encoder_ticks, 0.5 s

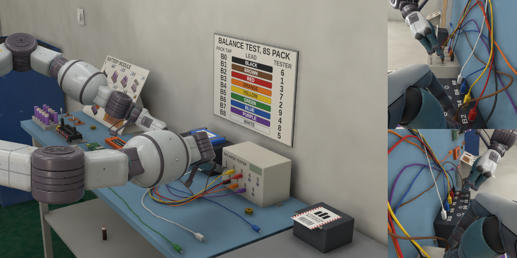R joints -52 115 80 80 149 -35 -129, 931 -421 85, 81 7 -59, -3 100 7, 0, tips 21 44 154, 24 71 156, 9 55 78. L joints 142 16 -119 85 33 -14 21, 940 -162 83, 78 -7 -62, 1 100 -10, 0, tips 21 -45 153, 25 -71 155, 9 -56 79. Torso joints 275. Base. Camera -25 -1702 763, 53 78 -32, 83 -56 0
1458,3361,2962,2953,3739,1651,584,0,21,44,154,24,71,156,9,55,78,3659,2232,688,3018,2420,1888,2292,0,21,-45,153,25,-71,155,9,-56,79,275,0,0,2048

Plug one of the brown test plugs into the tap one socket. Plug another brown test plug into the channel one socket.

1452,3369,2965,2939,3743,1649,577,0,24,68,145,29,45,145,9,55,79,3655,2228,684,3005,2422,1897,2290,0,25,-67,145,28,-50,147,9,-56,78,275,0,0,2048
